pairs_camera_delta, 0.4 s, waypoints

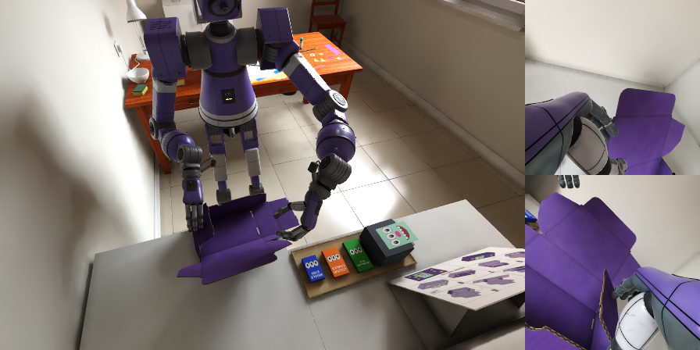R -224 148 881, -4 90 44, 23 44 -87, 96, tips 15 -9 123, 21 98 126, 4 107 125, -13 107 122. L 50 142 727, -84 34 41, -19 -91 36, 33, tips 15 -23 124, 21 -71 125, 4 -71 125, -12 -72 122. Base. Camera 1644, -1 -67 -75

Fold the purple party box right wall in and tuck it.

R: position x=+0 y=+1 z=+2 rotation rx=+0.4 ry=-0.1 rz=+0.1 grip=-3 thumb thumb_x=+0 thumb_y=+1 thumb_z=+1 index index_x=+0 index_y=-3 index_z=+0 middle middle_x=+0 middle_y=+0 middle_z=+0 ring ring_x=+0 ring_y=+0 ring_z=+0 | L: position x=+22 y=+45 z=-30 rotation rx=+6.8 ry=-14.5 rz=-6.4 grip=+1 thumb thumb_x=+0 thumb_y=+0 thumb_z=+0 index index_x=+0 index_y=+0 index_z=+0 middle middle_x=+0 middle_y=-1 middle_z=+0 ring ring_x=+0 ring_y=+0 ring_z=+0 | base forward=+0 left=+0 turn_left=+0.0
